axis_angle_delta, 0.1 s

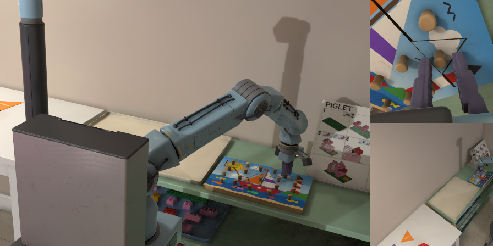R 649 -316 45, -1 -1 -100, 92 -39 -1, 22. Base. Camera -910 -489 859, 87 31 -39, 37 -93 7

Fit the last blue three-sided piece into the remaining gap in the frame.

position: -0.1 0.0 2.6
base: 0.0 0.0 0.0
